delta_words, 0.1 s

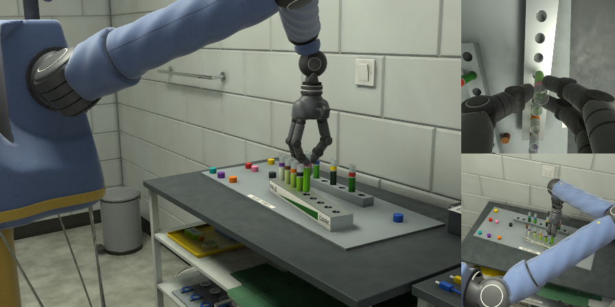R 212 362 1512, -4 100 -1, -94 -4 -34, 7, tips 0 -16 176, 15 14 178, -15 14 178. Camera 523, -1 22 97, 100 3 0

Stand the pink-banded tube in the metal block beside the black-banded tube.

R left 2 down 6 away 5 close 7t500508497i500495498m500493497
